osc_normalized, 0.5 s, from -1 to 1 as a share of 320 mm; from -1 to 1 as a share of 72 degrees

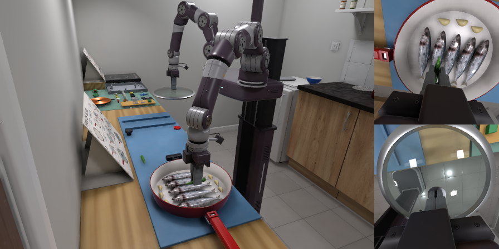R 216 -459 172, 0 0 -100, 0 -100 0, 5. L 440 457 88, 0 0 -100, 0 -100 0, 12. Base. Camera 726 1075 577, -34 -86 -39, -93 36 2

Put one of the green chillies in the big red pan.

[0.000, 0.004, 0.002, 0.000, 0.000, 0.000, 1.00, -0.001, 0.002, -0.002, 0.000, 0.000, 0.000, 0.80, 0.008, 0.255, -0.003]
